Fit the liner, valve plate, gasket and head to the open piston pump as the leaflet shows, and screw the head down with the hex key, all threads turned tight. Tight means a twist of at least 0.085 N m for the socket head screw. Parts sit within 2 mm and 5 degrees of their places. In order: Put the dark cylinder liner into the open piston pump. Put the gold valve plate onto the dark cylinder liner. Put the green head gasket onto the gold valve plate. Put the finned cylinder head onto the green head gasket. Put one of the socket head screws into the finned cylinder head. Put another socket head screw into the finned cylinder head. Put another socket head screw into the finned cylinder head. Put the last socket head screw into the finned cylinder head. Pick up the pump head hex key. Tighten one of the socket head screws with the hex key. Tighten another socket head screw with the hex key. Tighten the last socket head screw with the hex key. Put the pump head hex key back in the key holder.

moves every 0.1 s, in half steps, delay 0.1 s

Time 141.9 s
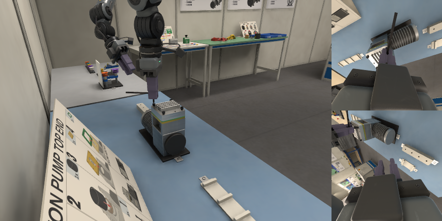C524 R459554471553571453447571547019e438456560 L485562412500600500505500600004e541466374

L500500500500434500500
L500500500500476500500
L500498500
hold
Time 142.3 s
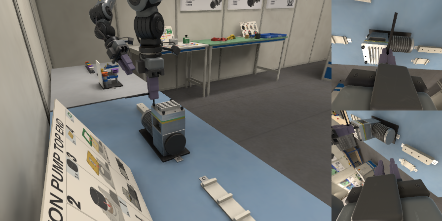C524 R459554471553571453447571547019e438456560 L485562412500600500465500594004e541466374

hold
L500502500
L500504500
L500508500
L500510500500508500500
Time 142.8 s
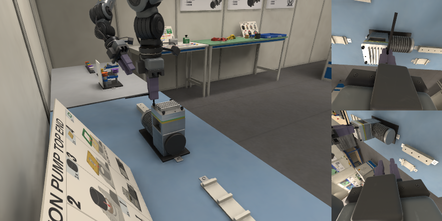C524 R459554471553571453447571547019e438456560 L485563412500600500465500594004e542467374

L500508500500550500500
L500504500498592501500
L500502500498612501500e485464506
L500500500500616500500
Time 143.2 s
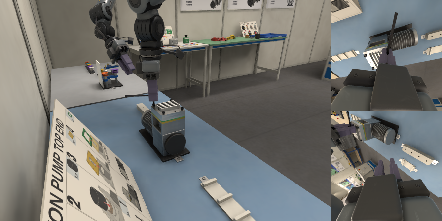C524 R459554471553571453447571547019e438456560 L485564412500600500501500600004e541465375

L500500500499614498500
L500500500498614501500
L500500500500616500500e482462513
L500500500500616500500
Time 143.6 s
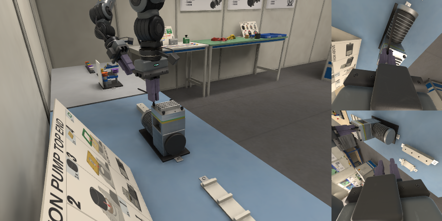C524 R459554471553571453447571547019e438456560 L485564412500600500584500554004e537457376

L500500500498616501500e481456518
L500500500500614500500
L500500500500614500500
L500500500500616500500e493486507
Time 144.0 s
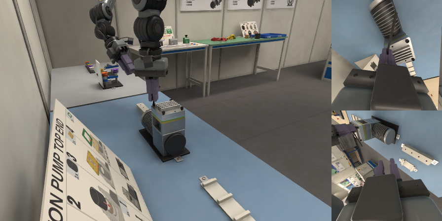C524 R459554471553571453447571547019e438456560 L485564412500600500595500469004e534448380

L500500500498616501500e498498501
L500500500500614500500e499500498
L499500498500614500500e500502497
L500500500500616500500e502504496
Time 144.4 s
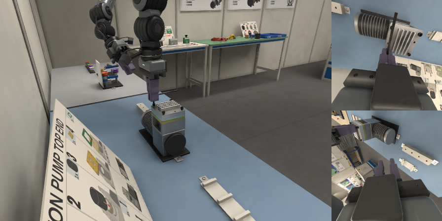C524 R459554471553570453447571547019e438456560 L485564412500600500537500407004e533446382

L500500500500616500500e499498498
L500500500500616500500e498496501
L500500500500616500500e500500497
L500500500500616500500e502504499
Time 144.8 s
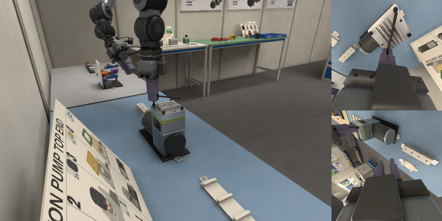C524 R459554471553571453447571547019e438456560 L485564412500600500452500413004e533446381

L500500500502616499500e500502497
L500500500502614499500e500500500
L500502500500614500500e498498501
L500500500500606500500
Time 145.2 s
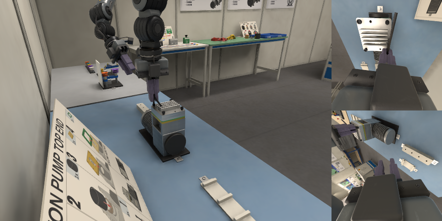C524 R459554471553570453447571547019e438456560 L485564412500600500402500481004e533446381

L500494500500562500500
L500486500500506500500
L500486500500448500500
L500494500500406500500
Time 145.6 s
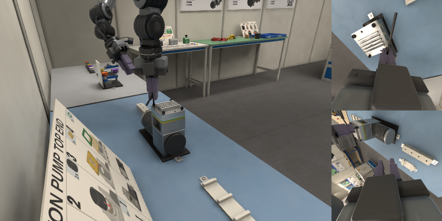C524 R459554471553571453447571547019e438456560 L485563412500600500401500516004e532443382

L500500500500388500500
L500500500500386500500
L499500498500386500500
L500500500499386498500
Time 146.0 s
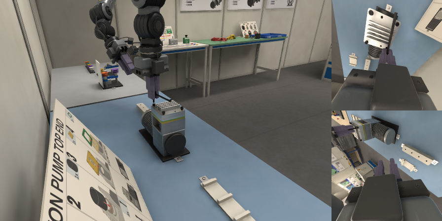C524 R459554471553571453447571547019e438456560 L485562412500600500426500433004e536451378

L500502500499386498500
L500502500498386501500
L500500500498386501500e511528495
L500500500500386500500
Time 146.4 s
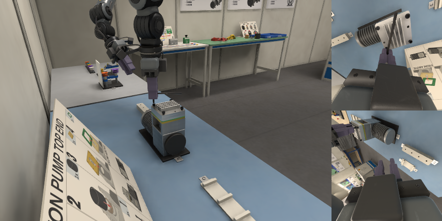C524 R459554471553571453447571547019e438456560 L485562412500600500504500400004e539459375

L498500501500386500500
L500502500500386500500e506520498
L500500500500386500500e502504499
L500500500500386500500e500500500
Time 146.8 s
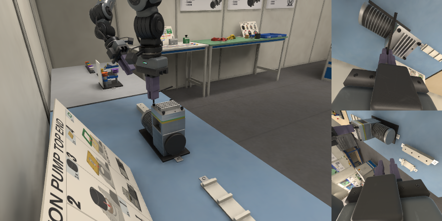C524 R459555471553571453447571547019e438456560 L485562412500600500579500439004e541465375

L500500500500386500500e501506502
L500500500500386500500e498500501
L500500500500386500500e500500500
L500500500500386500500e500498500
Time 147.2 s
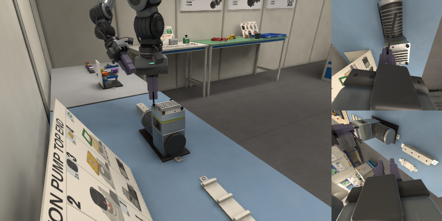C524 R459555471553571453447571547019e438456560 L485562412500600500598500521004e541465375

L500500500502386499500e500498500
L500500500500386500500e500502500
L501500502500386500500e500500500
L501500502500386500500e502500499
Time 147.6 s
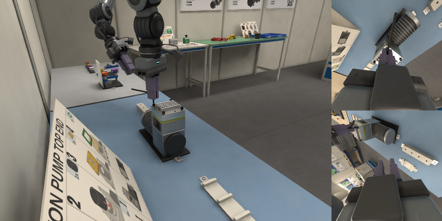C524 R459554471553571453447571547019e438456560 L485562412500600500547500588004e541465375

L500500500500386500500e500498500
L500500500500394500500
L500500500500434500500e504510499
L502502499500476500500
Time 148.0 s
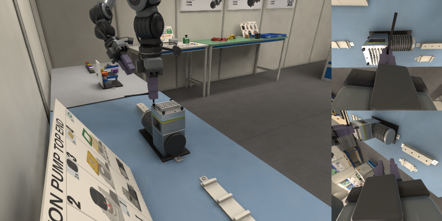C524 R459554471553571453447571547019e438456560 L485562412500600500470500595004e541466375

hold
hold
L498500501
L498502501
L498508501
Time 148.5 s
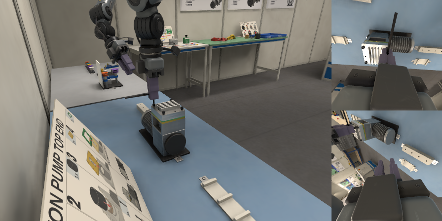C524 R459554471553571453447571547019e438456560 L485562412500600500465500594004e541467375

L500510500500508500500
L500506500500548500500
L500502500500592500500e491474501
L500502500500612500500
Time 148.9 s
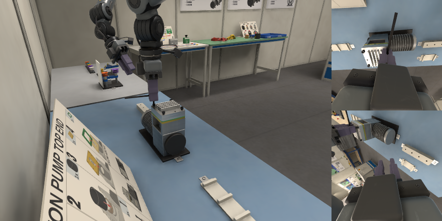C524 R459554471553571453447571547019e438456560 L485564412500600500490500600004e541467375

L500502500500616500500e486462505
L500500500500616500500
L500500500500614500500
L500500500500614500500e482462513
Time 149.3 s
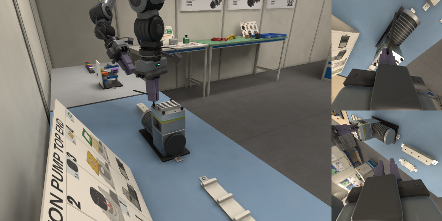C524 R459554471553571453447571547019e438456560 L485564412500600500570500571004e538459376

L500500500500616500500
L500500500498616501500
Re502500499 L500500500500616500500e484458519
L500500500500614500500e486470515
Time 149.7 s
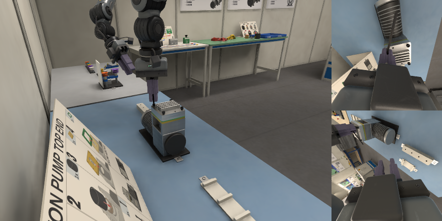C524 R459554471553571453447571547019e438456560 L485564412500600500600500491004e535451379

L500500500500614500500e493486507
L500500500500616500500e497494502
Re496496498 L500500500501616502500e503498498
L500500500501614502500e502500496
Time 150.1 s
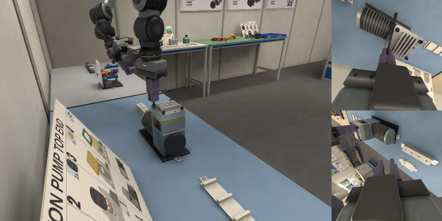C524 R459555471553571453447571547019e438457560 L485564412500600500556500417004e533446381

L498500501500614500500e499504498
L498500501500616500500e499504498
L498500501500616500500e498500501
L498500501501616502500e500498503
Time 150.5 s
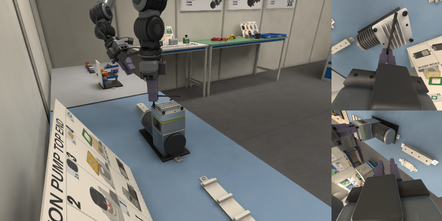C524 R459554471553570453447571547019e438456560 L485564412500600500472500404004e533447381

Re500500500 L500500500501616502500e502502496
L498500501501616502500e502502496
L498500501500614500500e498500501
L498500501500614500500e497496502
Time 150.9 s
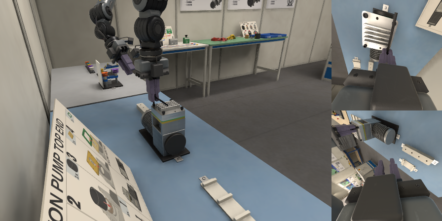C524 R459554471553570453447571547019e438456560 L485564412500600500408500461004e533447381

L500498500500606500500
L500492500500562500500
L498486501500506500500
L498488501500448500500
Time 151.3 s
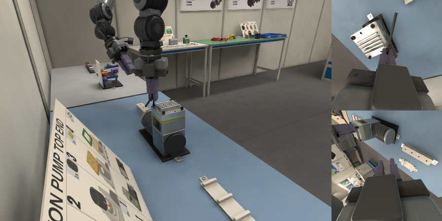C524 R459554471553571453447571547019e438456560 L485563412500600500402500518004e532444383

L502496499500406500500
L500500500500388500500
L500500500500386500500
L500500500500386500500
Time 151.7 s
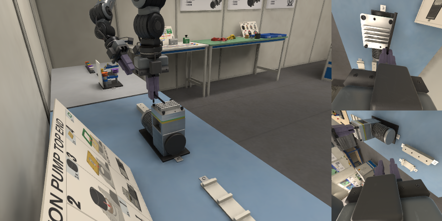C524 R459554471553571453447571547019e438456560 L485562412500600500413500450004e535449379

L500500500500386500500
L499500498500386500500
L499500498500386500500
L502502499500386500500e506522495
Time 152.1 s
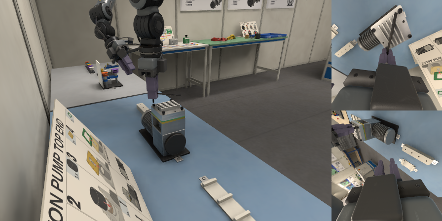C524 R459554471553571453447571547019e438456560 L485562412500600500482500402004e538457376

L501502502499386498500
L500500500499386498500
L500500500500386500500
L499500498500386500500e506512498
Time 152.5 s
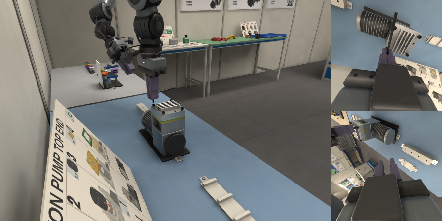C524 R459554471553571453447571547019e438456560 L485562412500600500564500423004e540464375

L500500500500386500500e500500500
L500500500500386500500e500500500
L501502502500386500500e500498500
L500500500500386500500e500500500
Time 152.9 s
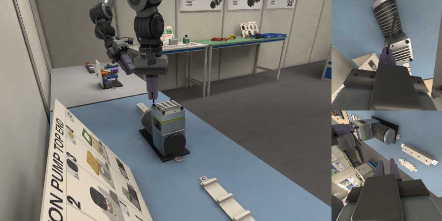C524 R459554471553571453447571547019e438456560 L485562412500600500600500500004e541466374

L498498501500386500500e500498500
L500500500502386499500e501506502
L500500500502386499500e500500500
L502502499500386500500e500500500
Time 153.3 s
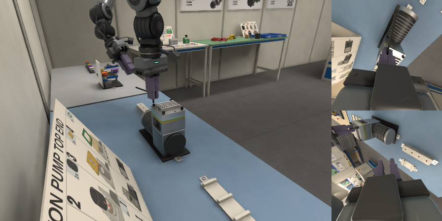C524 R459554471553570453447571547019e438456560 L485562412500600500565500576004e541466375

L501500502500386500500e500502500
L501500502500386500500e500498500
L500500500500394500500e500502500
L500498500500434500500
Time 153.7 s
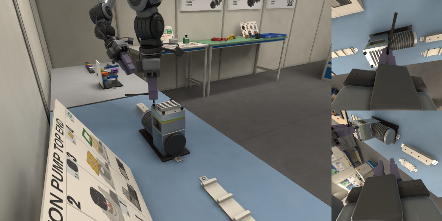C524 R459554471553571453447571547019e438456560 L485562412500600500484500599004e541466375

L500500500
L500500500500496500500
hold
hold
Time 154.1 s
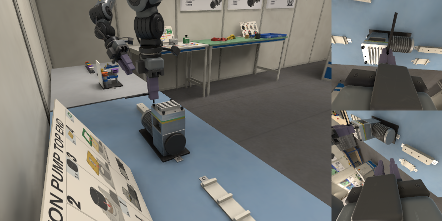C524 R459554471553571453447571547019e438456560 L485562412500600500465500594004e541467375

L500502500
L499504498
L500508500
L500512500
hold
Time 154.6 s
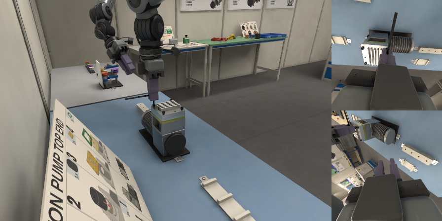C524 R459554471553571453447571547019e438456560 L485563412500600500465500594004e541467375

L500504500
L500502500
hold
L500502500500508500500
L500500500500548500500
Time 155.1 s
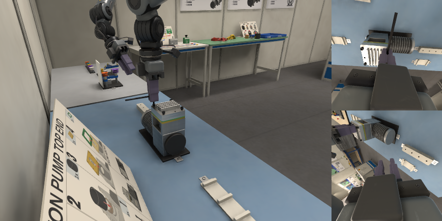C524 R459554471553571453447571547019e438456560 L485564412500600500466500594004e541468375

L500500500500590500500e490472503
L500500500500608500500
L500500500500612500500e485462506
L500500500500614500500
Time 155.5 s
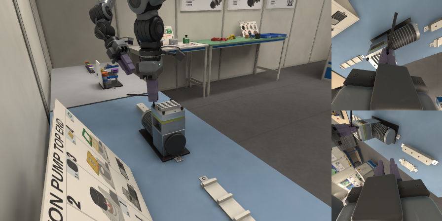C524 R459554471553570453447571547019e438456560 L485564412500600500532500595004e540463375

L500500500498612501500
L500500500498612501500e484464512
L499500498500612500500
L499500498500612500500e483460517
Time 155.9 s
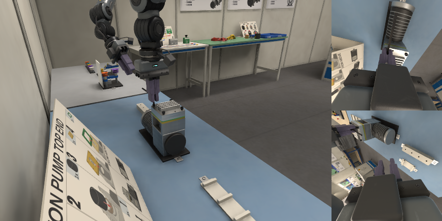C524 R459555471553571453447571547019e438456560 L485564412500600500593500538004e536455377

L499500498500612500500
L499500498498612501500e489478513
Re497498500 L499500498500612503500e498494504
L499500498501612502500e500500497
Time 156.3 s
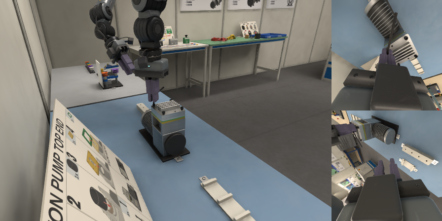C524 R459554471553570453447571547019e438456560 L485564412500600500589500455004e533448381

Re500498500 L497500500500612500500e498500501
L497500500498612501500e497500502
L497500500500612503500e500498500
L497500500501612502500e500502497
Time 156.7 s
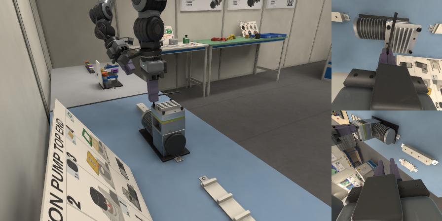C524 R459554471553570453447571547019e438455560 L485564412500600500524500403004e533448381

Re499500498 L497500500500612500500e500500500
L497500500498614501500e498500501
L497500500500614503500e502502496
L498500501501612502500e502502496
